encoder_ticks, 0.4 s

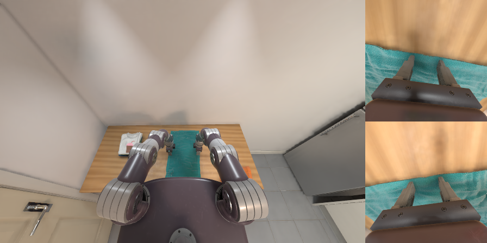R joints -7 106 1 51 0 23 -82, 489 -137 818, -1 0 -100, -100 3 1, 61. L joints -11 102 12 42 0 25 -81, 485 108 818, -1 0 -100, 100 -4 -1, 58. Torso joints 978. Base. Head 0 52. Camera 20 0 1847, 61 0 -79, 0 -100 0
1970,3254,2054,2626,2054,2307,1118,61,1925,3204,2185,2523,2047,2330,1125,58,978,0,0,2048,2047,2639

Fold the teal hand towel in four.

1970,3258,2054,2624,2054,2306,1118,61,1924,3210,2182,2518,2047,2333,1126,61,978,0,0,2048,2048,2639
